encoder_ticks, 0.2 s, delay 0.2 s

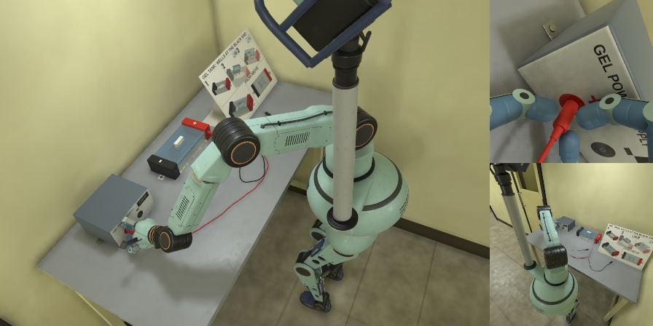R joints -54 65 76 76 -51 19, 550 487 43, 89 -1 -45, 22 -86 45, 21, tips 0 -21 132, 12 7 128, -19 9 132. Torso joints 310. Base. Camera -191 844 1078, 38 -56 -74, -88 -47 -9
1430,2785,2916,2915,1464,2259,21,0,-21,132,12,7,128,-19,9,132,310,0,0,2048

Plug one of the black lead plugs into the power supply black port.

1420,2691,3028,2953,1483,2290,27,0,-23,132,18,11,132,-19,11,132,310,0,0,2048
